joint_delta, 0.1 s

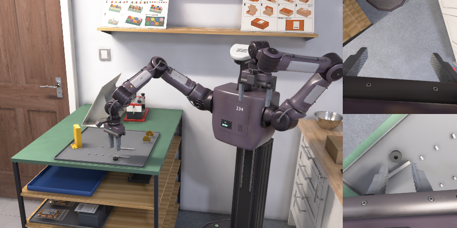R joints -39 138 20 84 -63 37 -62, 521 -425 73, -1 -1 -100, 1 -100 1, 41. L joints 9 147 28 111 81 114 -63, 260 165 384, 0 0 -100, 0 100 0, 110. Torso joints 630. Base. Camera 1474 808 779, -70 -63 -33, -67 74 2

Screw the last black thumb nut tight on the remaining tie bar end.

R490505508498510498487500 B500500500
